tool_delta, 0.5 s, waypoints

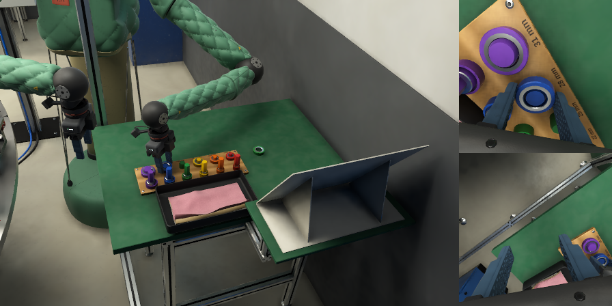R -367 760 893, 0 100 0, 5 0 100, 59. L -159 956 1051, 13 99 -6, 42 0 91, 47. Base. Camera 1771, 5 64 76, 100 -7 0

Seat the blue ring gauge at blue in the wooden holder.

R500500500 L502500510500500500490 B500500500
